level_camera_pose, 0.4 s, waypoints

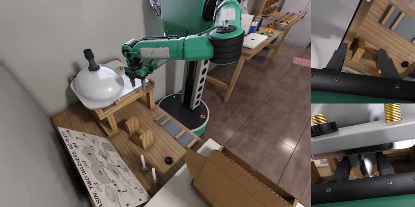R -234 577 841, -70 -12 -70, -71 1 71, 44. L -114 481 621, 1 100 2, 87 0 -50, 58. Base. Camera 751, -3 70 71, 100 5 0
R442644460430488430429501571044 L472620405501600502587500450058 B500500500

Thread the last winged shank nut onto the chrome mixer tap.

R442643460430487430430501571025 L481632382500600502600500505058
